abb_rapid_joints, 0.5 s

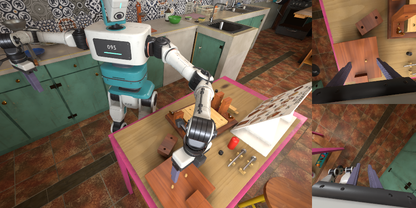R joints 86 85 -71 121 -82 103 52, 341 -390 175, 0 0 -100, -26 -96 0, 30. L joints 77 49 -63 57 73 -100 53, 561 456 106, -1 -1 -100, -75 66 0, 98. Torso joints 385. Base. Camera 827 400 678, -71 -17 -68, -24 97 1
T_ROB_R: MoveAbsJ [86.2,85.3,-70.9,121.0,-82.2,103.2,51.9], vmax, fine, tool0;
T_ROB_R: g_MoveTo 29.8;
T_ROB_L: MoveAbsJ [77.2,48.7,-62.7,56.7,73.5,-100.0,53.0], vmax, fine, tool0;
T_ROB_L: g_MoveTo 97.7;
Set_torso [384.6];
Set_base [0.0,0.0,0.0];

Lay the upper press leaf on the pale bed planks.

T_ROB_R: MoveAbsJ [86.2,85.3,-70.9,121.0,-82.1,103.1,51.8], vmax, fine, tool0;
T_ROB_L: MoveAbsJ [79.4,42.6,-63.3,48.7,71.1,-98.9,53.0], vmax, fine, tool0;
